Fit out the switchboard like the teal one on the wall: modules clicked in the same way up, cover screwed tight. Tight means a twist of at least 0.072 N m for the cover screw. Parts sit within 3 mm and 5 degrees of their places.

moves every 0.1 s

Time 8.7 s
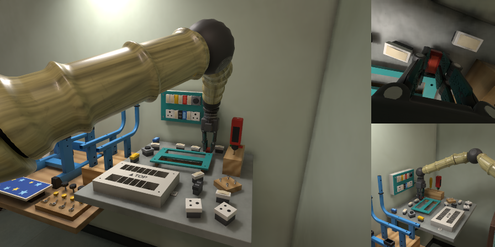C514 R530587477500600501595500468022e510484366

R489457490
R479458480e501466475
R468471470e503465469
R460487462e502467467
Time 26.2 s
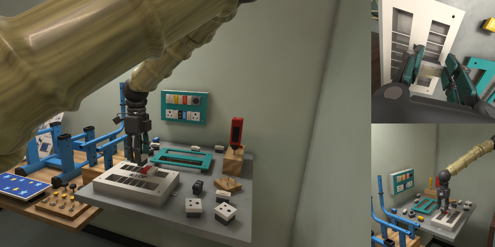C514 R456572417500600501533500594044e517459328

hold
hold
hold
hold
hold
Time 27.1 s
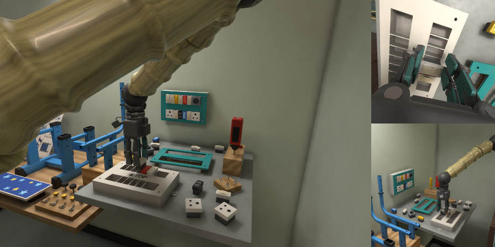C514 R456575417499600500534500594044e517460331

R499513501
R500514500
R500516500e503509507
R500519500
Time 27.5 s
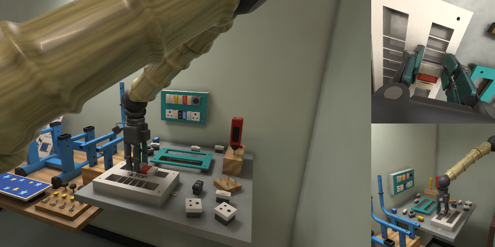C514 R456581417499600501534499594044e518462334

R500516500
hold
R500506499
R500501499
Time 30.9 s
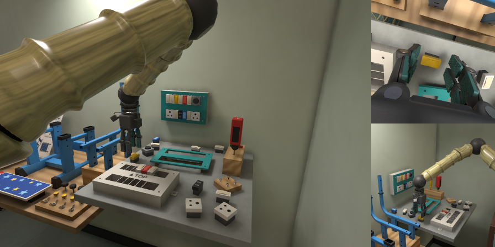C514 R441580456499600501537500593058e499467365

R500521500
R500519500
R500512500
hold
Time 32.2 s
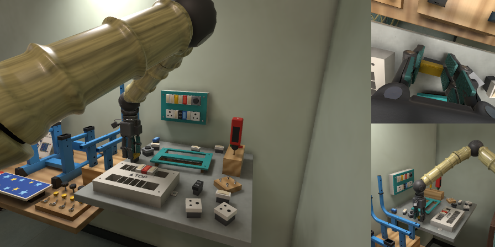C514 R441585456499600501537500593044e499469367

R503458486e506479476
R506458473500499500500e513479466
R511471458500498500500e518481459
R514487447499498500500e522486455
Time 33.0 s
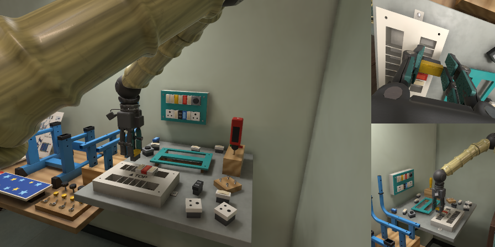C514 R450570423499600502534499594044e513458336

R503508486
hold
hold
hold
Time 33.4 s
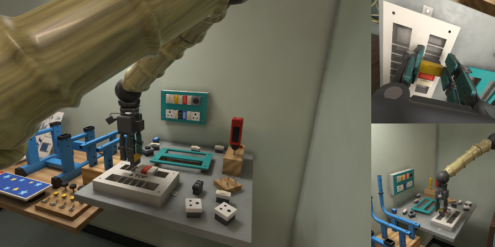C514 R450572419499600501533500594044e514458334

R500505499
R500510499
R500512500
R500513500
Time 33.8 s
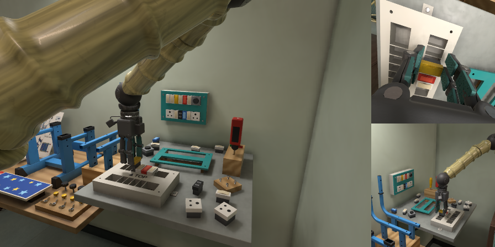C514 R451575419499600501533500594044e515459335

R500514500e502508506
R499515500
R500517500
R500518500
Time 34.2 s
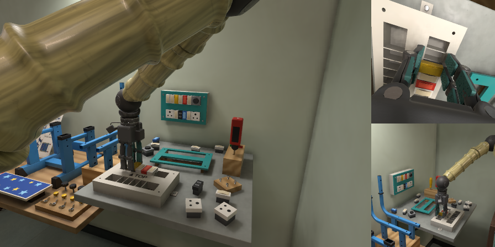C514 R450581419499600501533499594044e515461338

R500516500
hold
R501507500
R501502499
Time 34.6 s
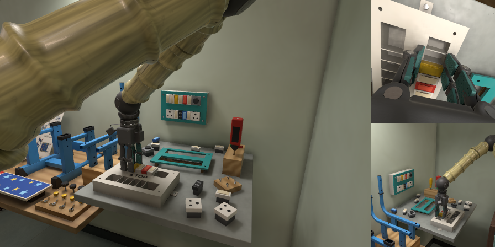C514 R450582419500600501533499594044e514461339

R501501499
hold
R500501500
hold
R500500500500500500500
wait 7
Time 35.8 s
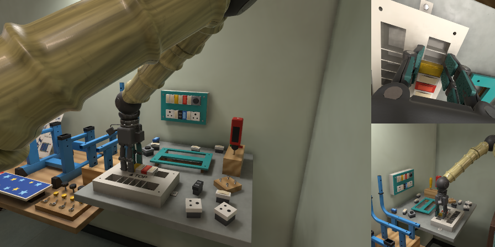C514 R450582419500600501533499594044e514461338

R500500500500500500510
hold
hold
hold
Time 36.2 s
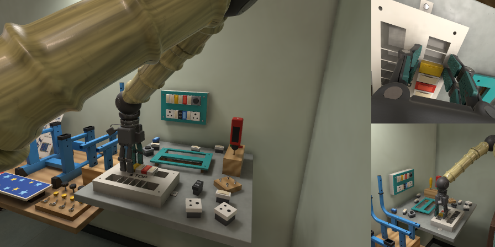C514 R451582419500600501533499594054e514461338

hold
R500490502500499500500
R500476504499498500481
R502473520499490497500e493494505
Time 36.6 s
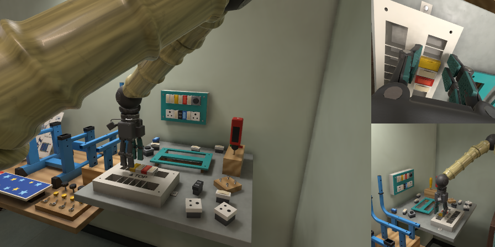C514 R451576421500600501530499595044e514459337

R504483543498478493500e486502529
R506495560498470491500e479507544
R506500565499467490500e476509546
R506499564501467489500e477511543
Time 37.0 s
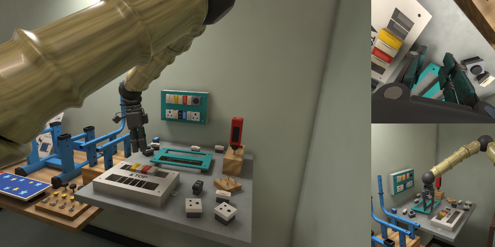C514 R453573442511599501493500600035e506462352

R506499564503467489500e479511538
R507501565505467490500e482512533
R506501566506467490500e485514529
R506500566507466491500e488516525
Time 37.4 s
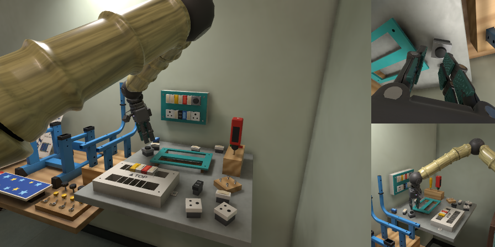C514 R456573470522596514447500585035e498467367

R506500565508466492500e491518521
R506501564509467493500e496521518
R506501564510468494500e499525517
R505505555509473495500e501526515
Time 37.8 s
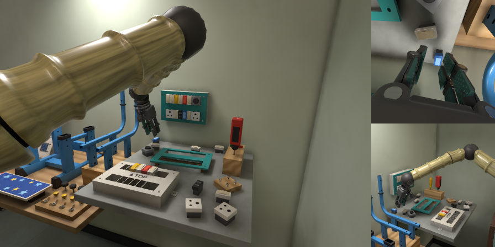C514 R459573500519591537411500546035e495477376

R505508541507481497500
R503507524505489499500
R501503510503495499500
hold
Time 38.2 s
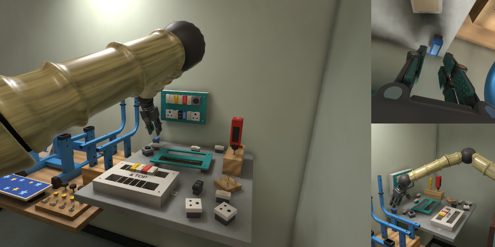C514 R460576509515588544406500533035e495483379

hold
R500502501
R501508504
R502515507
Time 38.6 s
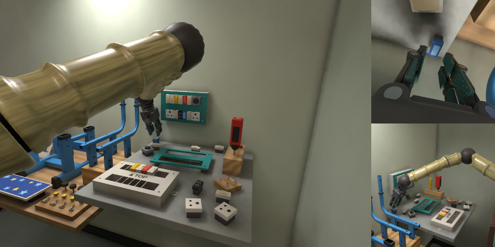C514 R460578510515588545406500533035e495484380

R503520510e498516509
R503519510e498517509
R502513506
R501504503
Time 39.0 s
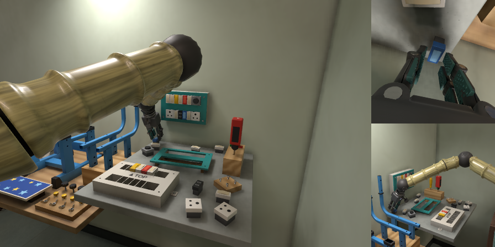C514 R461585514515588545406500533035e494490383

hold
hold
R500500500500500500478
hold
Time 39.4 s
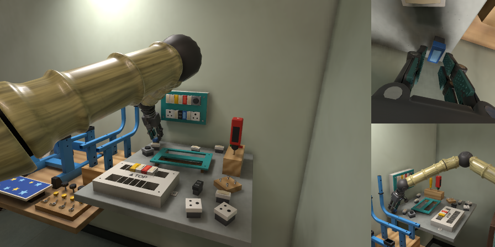C514 R461585514515588545406500533029e494490384

hold
hold
hold
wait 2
R497487493
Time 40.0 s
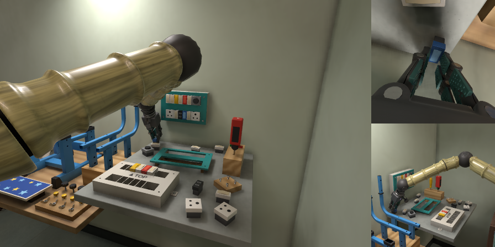C514 R461585514515588545406500533021e494490384

R495473485500501500500
R494461474500507500500e504468481
R493460464500514500500e501462479
R495471456499525500500e493459482
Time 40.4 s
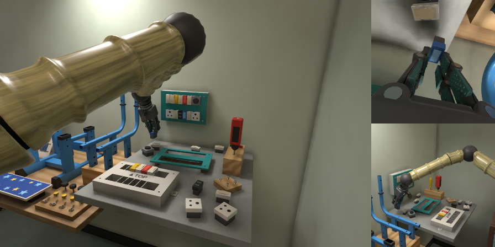C514 R459573505518588544408499539021e495477376

R498483450499535500500e486462487
R500493447499541500500e483468492
R501497447499544500500e481473496
R502500446499545500500e482478499
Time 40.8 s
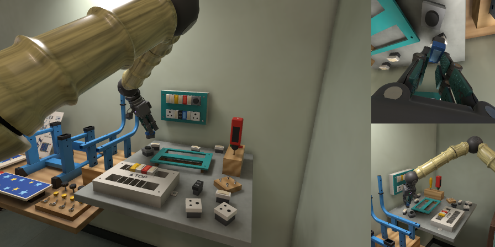C514 R459566484537588530439498579021e489463371

R500500447498544499500e485483499
R500500447498544500500e488487499
R500500446499545500500e492488496
R500501446499545500500e497490494
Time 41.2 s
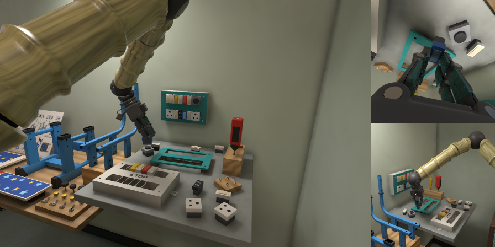C514 R459566458546589498508499600021e485456369

R500500447499545500500e502492491
R500501447498545500500e506493487
R500500447499545501500e510493483
R499500447499545501500e515492477
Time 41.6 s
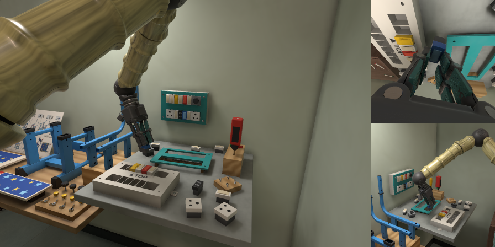C514 R459566436535589470567500575021e487452363

R499500447499545501500e518492473
R498500447499545500500e521492468
R498500447499544500500
R498502448499543501500
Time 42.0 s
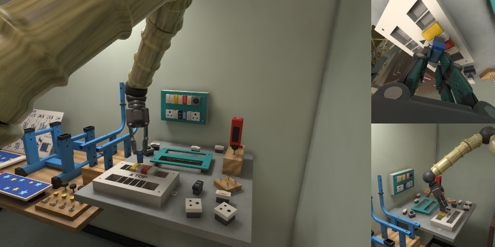C514 R459567413509589455598500519021e496447349

R498504449500542501500e524493453
R498507458500534501500
R497509470499523501500
R497507484499513500500
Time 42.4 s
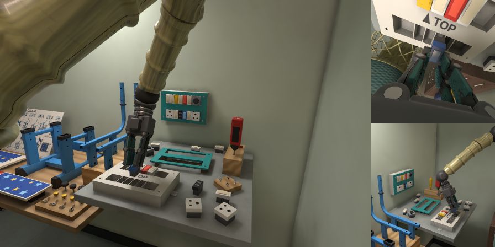C514 R458569395485589456595501470021e504445333

hold
hold
R500500500
hold
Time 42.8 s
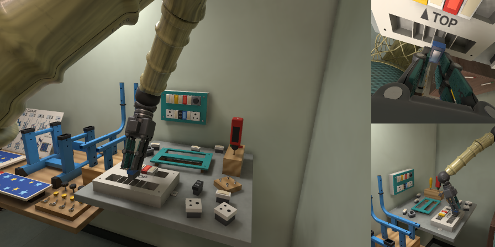C514 R458570394484589457594501466021e504444332

R500502500
R500504500
R500506500
R500506500
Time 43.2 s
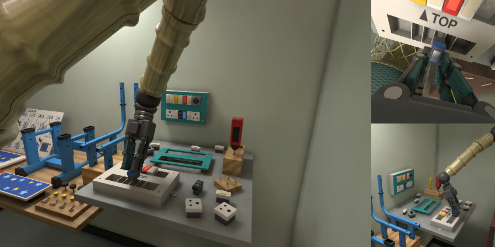C514 R458571394484589457594501466021e504445332

R500505500
R500505500
R500505500
R500504500
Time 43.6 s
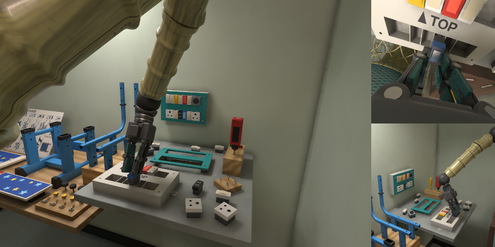C514 R458574394484589456594501466021e504446334

R500503501
R499503501
R499503500
R500503500e504504500
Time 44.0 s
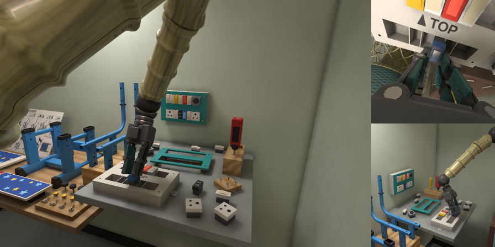C514 R458575394484589457594501466021e504447335

R500502500e504504500
Re501502500
hold
hold
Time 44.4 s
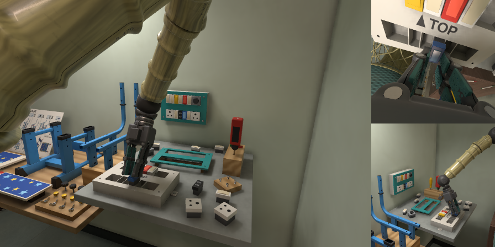C514 R458576394484589457594501466021e505448335

R500501500
R500505500
R499510500
R499515499
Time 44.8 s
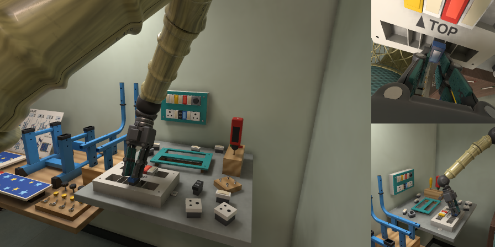C514 R458577394484589457594501466021e505448336

R499519498
R499516497
hold
R499507499
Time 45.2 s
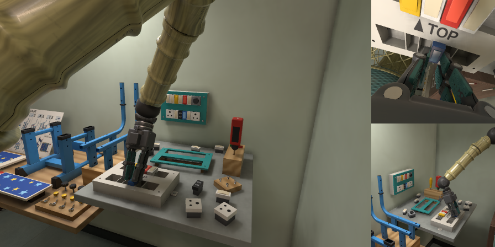C514 R458580394484589457594500466021e505449337

R500502500
R500501500
hold
hold
R500501500499500501510
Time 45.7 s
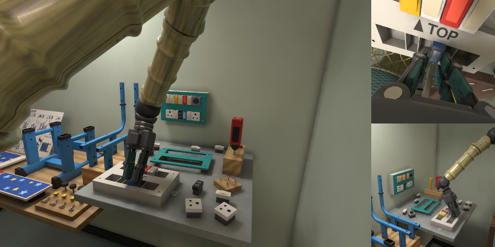C514 R458580394484589457594501466021e505449337

hold
hold
R499500500
R501493504
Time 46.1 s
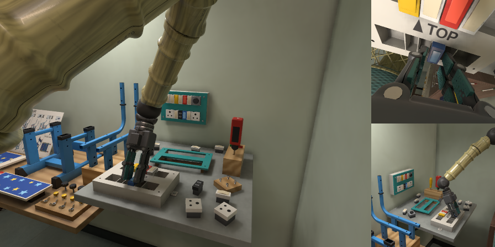C514 R458580394483588456594501466032e505449337

R505481512501500500500e500496494
R513478526504500498527e500496494
R524487540509501496500
R532497551512502495500
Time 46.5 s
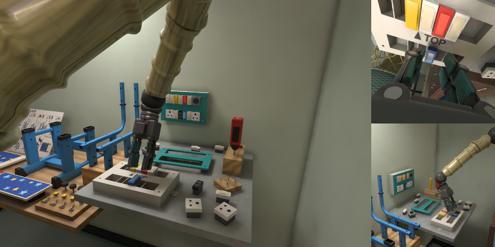C514 R462573402485591460594501466039e505448336

R535501555513502495500e500505508
R535501554514502495500e502507509
R535500554515502494500e501506510
R535500554515502494500e499506512
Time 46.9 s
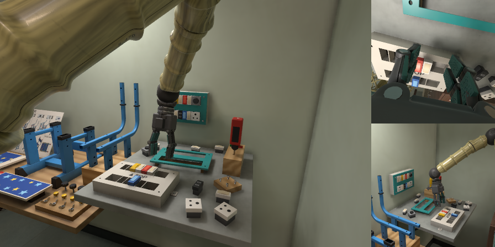C514 R479573428491598481593501463059e505450340

R535501554514502494500e498508513
R536501555515502493500e498509514
R535501555515502493500e498510516
R535500555515502493500e497510518
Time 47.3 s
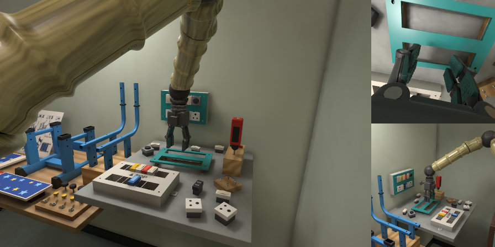C514 R494573451500600502592501460059e504455347

R535500554515502493500e497511519
R535501553514502493500e496513520
R535502553514502493500e496516522
R530505547513502494500e496516520
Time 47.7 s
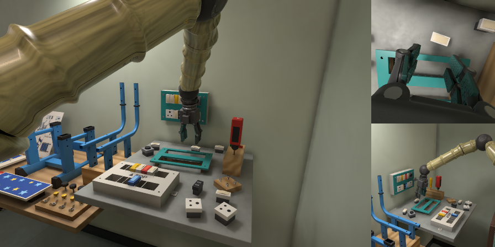C514 R508573471508598518591501458059e503461356

R522509535510502495500e497514517
R513509520506501496500e497509512
R505504508e498503505
Re499500501
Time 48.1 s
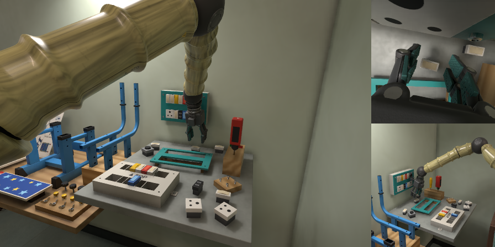C514 R516576484514595529590500456059e502466361

R499500500501500500500
hold
R500505500
R500512500
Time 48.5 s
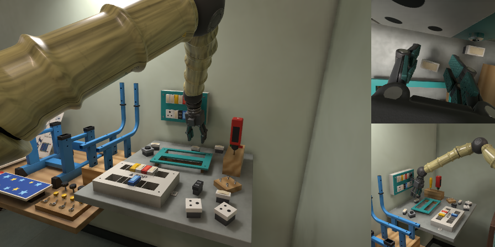C514 R516577484514594530590501456059e502466361

R500518501
R499520501
R499516500
R499508499
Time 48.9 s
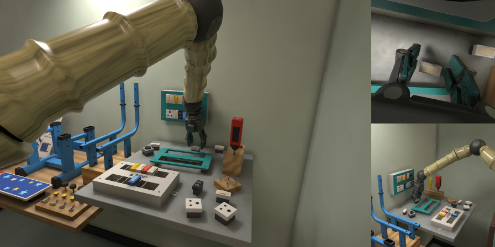C514 R516584485514594530590501456059e502469364

R500502500
hold
hold
R499500500500501500478
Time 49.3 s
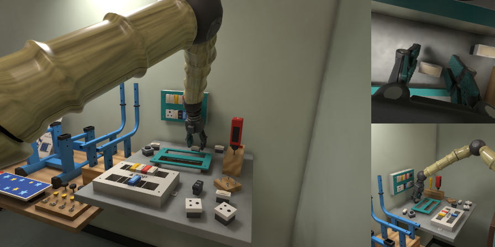C514 R516585485514594530590501456059e502469364

hold
hold
hold
hold
hold
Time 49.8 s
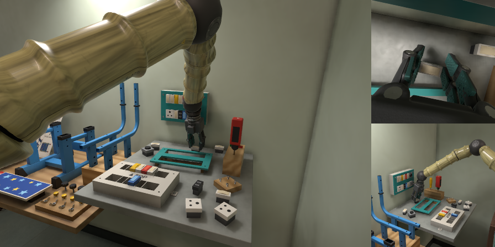C514 R516585485514594530590501455044e502469364

R498485495500500500490
R494471490500499500500
R486459481500494500500e503473472
R477459474500488500500e508473463
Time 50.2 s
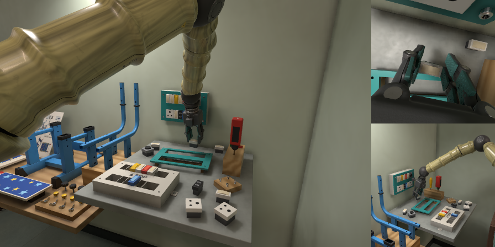C514 R512573479513594531592501461044e502462358

R467470467500479500500e515479458
R458485462499472500500e521491458
R455496460499468500500e525500459
R453499460499466501500e527508462
